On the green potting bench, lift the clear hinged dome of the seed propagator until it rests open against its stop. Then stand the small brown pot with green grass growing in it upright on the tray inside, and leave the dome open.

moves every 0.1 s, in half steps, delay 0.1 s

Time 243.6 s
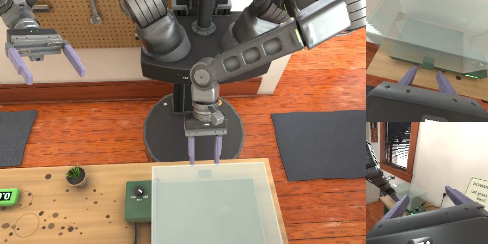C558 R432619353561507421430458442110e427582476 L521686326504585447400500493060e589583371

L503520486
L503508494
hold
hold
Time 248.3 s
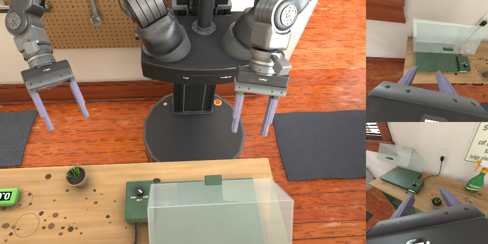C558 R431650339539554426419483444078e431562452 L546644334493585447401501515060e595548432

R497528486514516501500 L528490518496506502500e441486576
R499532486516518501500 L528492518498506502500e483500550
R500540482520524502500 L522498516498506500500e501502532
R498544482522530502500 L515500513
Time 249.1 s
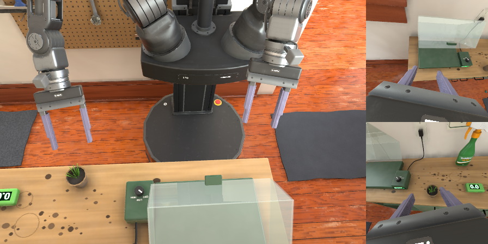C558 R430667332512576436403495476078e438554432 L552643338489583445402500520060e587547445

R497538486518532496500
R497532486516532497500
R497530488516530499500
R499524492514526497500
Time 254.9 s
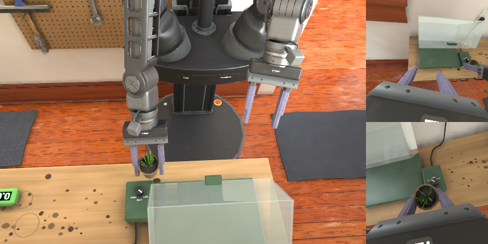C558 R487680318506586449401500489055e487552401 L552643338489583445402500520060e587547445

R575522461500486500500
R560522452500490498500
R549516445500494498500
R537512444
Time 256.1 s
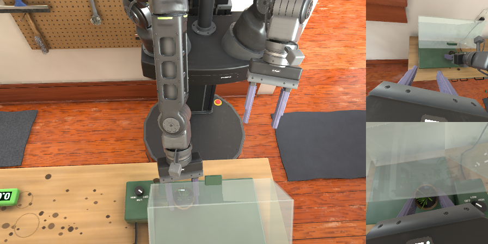C558 R506689300510586450402500482055e492563384 L552643338489583445402500520060e587547445

R498500502500500500516
hold
hold
hold
hold
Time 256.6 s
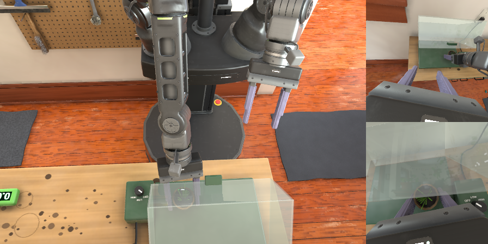C558 R506690300510586450402500482071e492563384 L552643338489583445402500520060e587547445

hold
R501494506500500500506
R499486514
R497472528
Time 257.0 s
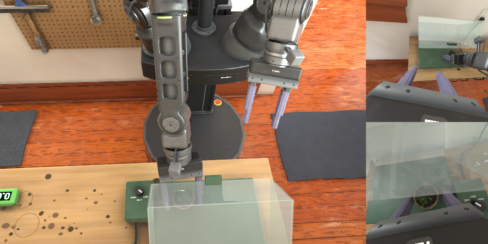C558 R506688301510586450402500482077e491562385 L552643338489583445402500520060e587547445

R494456545
R491444559
R490440567
R492442567
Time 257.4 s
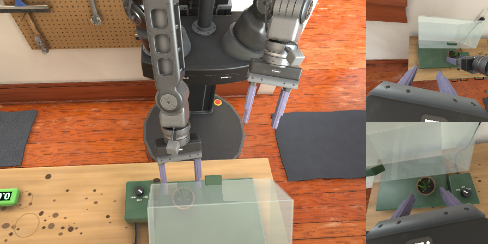C558 R504677313510586449402501482077e482553398 L552643338489583445402500520060e587547445

R492446563
R493456553e441480558
R495472537e462490540
R498486520e476496518
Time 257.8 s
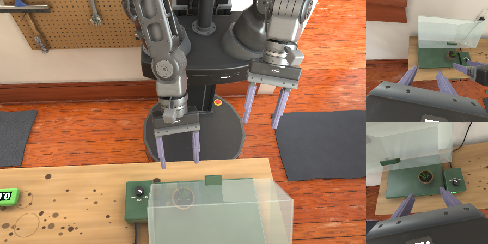C558 R503668324510586449402501481077e470548410 L552643338489583445402500520060e587547445

hold
hold
hold
R500498502
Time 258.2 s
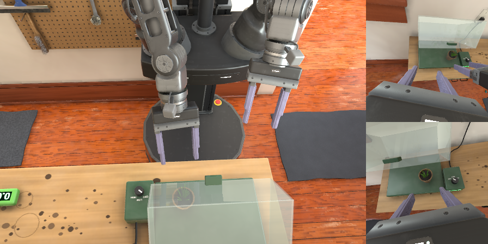C558 R502667324510586450402500482077e468548410 L552643338489583445402500520060e587547445

hold
hold
hold
hold
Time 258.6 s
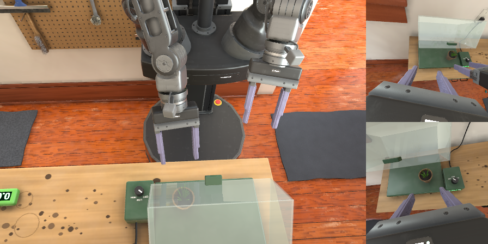C558 R502667324510586450402500482077e468548411 L552643338489583445402500520060e587547445

hold
hold
hold
hold
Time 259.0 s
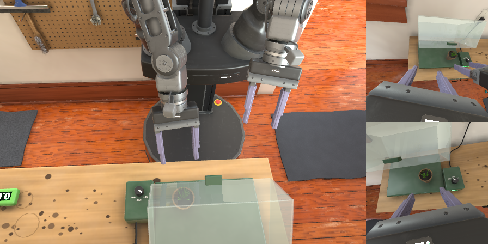C558 R502667324510586450402500482077e468548410 L552643338489583445402500520060e587547445

done
